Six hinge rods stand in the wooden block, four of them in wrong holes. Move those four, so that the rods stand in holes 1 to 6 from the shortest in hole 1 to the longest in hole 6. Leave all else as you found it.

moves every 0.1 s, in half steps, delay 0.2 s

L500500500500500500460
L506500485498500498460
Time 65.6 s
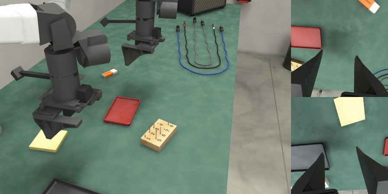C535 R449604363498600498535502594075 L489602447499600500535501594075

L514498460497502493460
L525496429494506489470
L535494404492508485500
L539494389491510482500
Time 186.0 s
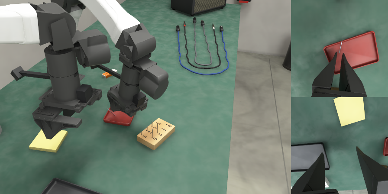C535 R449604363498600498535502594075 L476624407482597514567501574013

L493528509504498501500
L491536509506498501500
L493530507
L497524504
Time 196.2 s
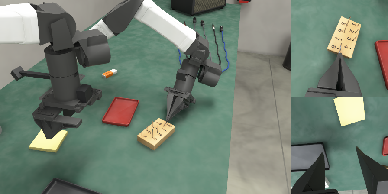C535 R449604363498600498535502594075 L516626396467572439411498546001

L506448501512502488500
L508454499511504483500
L506470499507510479500
L504484501505514481500
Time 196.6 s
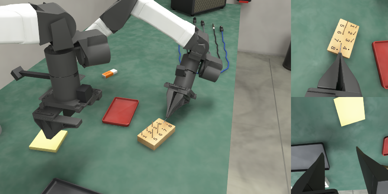C535 R449604363498600498535502594075 L516620396470576443412500547001

L504488501503516478500
L504486501504520474500
L504484499505524468500
L502484500507526467500
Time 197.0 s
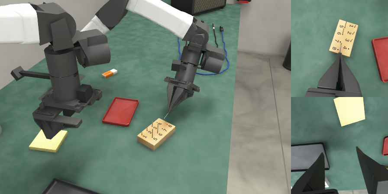C535 R449604363498600498535502594075 L516618396474581448416508554001

L500486500507528467500
L498488502509528467500
L496490501509530467500
L496490501507528465500
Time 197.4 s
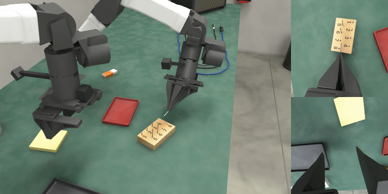C535 R449604363498600498535502594075 L517616396483587454428521566001

L496490501507528465500
L496492501507528465500
L496492501507530465500
L496494501507528467500
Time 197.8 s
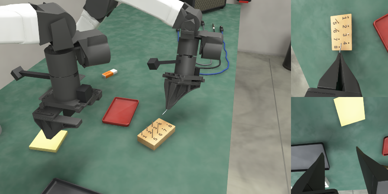C535 R449604363498600498535502594075 L516614396495592461448531580001

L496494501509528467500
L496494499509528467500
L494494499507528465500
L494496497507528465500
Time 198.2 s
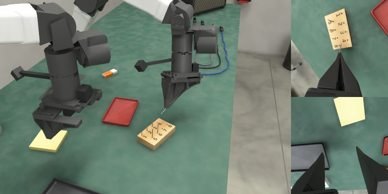C535 R449604363498600498535502594075 L515614396507594465469535588001

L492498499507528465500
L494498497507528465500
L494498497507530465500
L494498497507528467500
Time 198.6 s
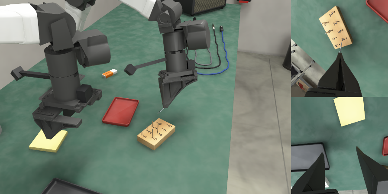C535 R449604363498600498535502594075 L514614396519592467489536593001

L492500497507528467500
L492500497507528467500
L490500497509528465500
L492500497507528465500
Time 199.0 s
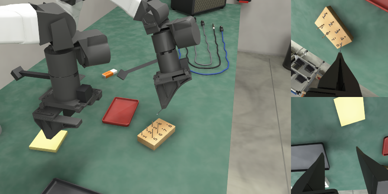C535 R449604363498600498535502594075 L513614396531589466511532594001

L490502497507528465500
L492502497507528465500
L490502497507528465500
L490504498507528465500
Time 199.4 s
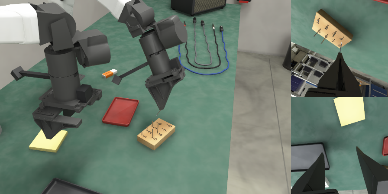C535 R449604363498600498535502594075 L512614395543583464533523592001

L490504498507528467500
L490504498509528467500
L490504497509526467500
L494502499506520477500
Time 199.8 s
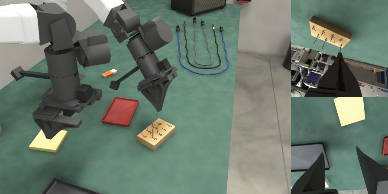C535 R449604363498600498535502594075 L510615395553575460551510586001

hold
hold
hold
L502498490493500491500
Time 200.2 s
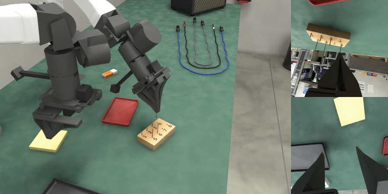C535 R449604363498600498535502594075 L510616395557570456560501580001

L506500485490500486500
L502504486488500486500
L497504491490500488500
L496504497
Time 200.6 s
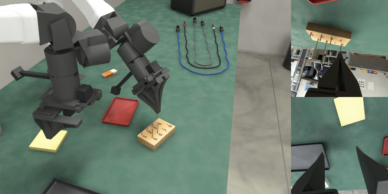C535 R449604363498600498535502594075 L510616393560565454560501580001

L498502500497500495500
hold
hold
L498500500503504496500
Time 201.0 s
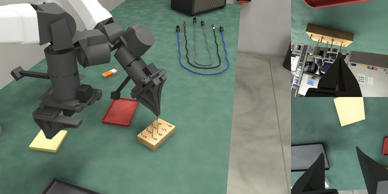C535 R449604363498600498535502594075 L510617393563561452560501580001

L500502502505506495500
L497506504503506494500
L495510503
L494510501
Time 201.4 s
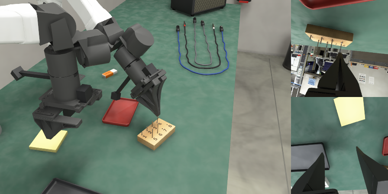C535 R449604363498600498535502594075 L510617393563561452561499579001

L494506501500502498500
hold
L498502502
hold
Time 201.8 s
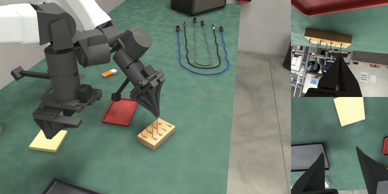C535 R449604363498600498535502594075 L509618393563560451562497578001

L498502502500500500500
L499504504496498499500
L499508508492498499500
L497516506490498498500
L497522508490498497500
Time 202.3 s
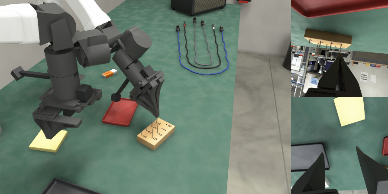C535 R449604363498600498535502594075 L510619394564559451562498579001

L497518506492498497500
L497512504496500499500
hold
hold
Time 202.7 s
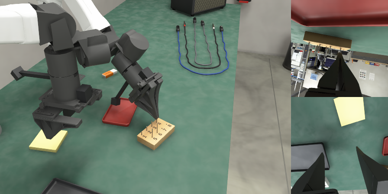C535 R449604363498600498535502594075 L509621394566554448561501579001

L495512503
L495512503502500502512
hold
hold
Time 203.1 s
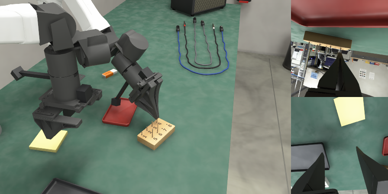C535 R449604363498600498535502594075 L509621394566554448562501579005

hold
hold
hold
L498484500507500509500
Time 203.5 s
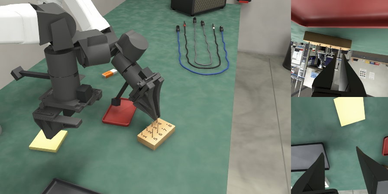C535 R449604363498600498535502594075 L509621394566554448562501579013

L501460496512500516500
L505436497517498523500
L500424498520498525500
L487416506524498530500
L473414516527498535500
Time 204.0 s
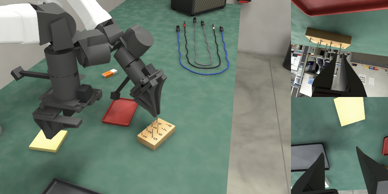C535 R449604363498600498535502594075 L509615394560565453561502579013

L459424528529498537500
L448438537529498537500
L448456538525498532500
L454468533520498525500
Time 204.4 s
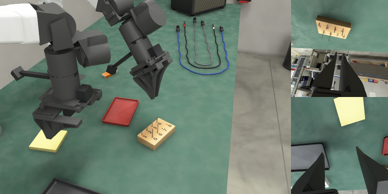C535 R449604363498600498535502594075 L505601397545582465560501580013

L473480520512500516500
hold
hold
hold
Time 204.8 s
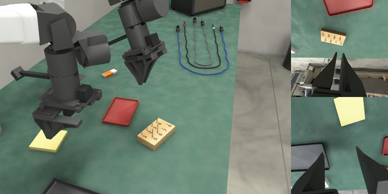C535 R449604363498600498535502594075 L498596402533591474559501581013

hold
hold
hold
hold
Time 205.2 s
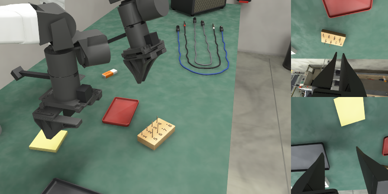C535 R449604363498600498535502594075 L498596402533591475559501581013

hold
hold
hold
hold
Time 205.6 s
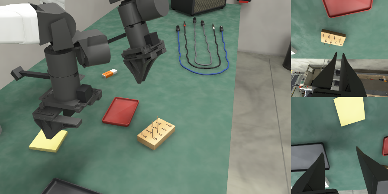C535 R449604363498600498535502594075 L498596402533591475559501581013

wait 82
L500500500
hold
hold
hold
hold
hold
hold
hold
hold
hold
hold
hold
hold
hold
hold
hold
hold
hold
hold
hold
hold
hold
hold
hold
hold
hold
hold
hold
hold
hold
hold
hold
hold
hold
hold
hold
hold
hold
hold
hold
hold
hold
hold
hold
hold
hold
hold
hold
hold
hold
hold
hold
hold
hold
hold
hold
hold
hold
hold
hold
done
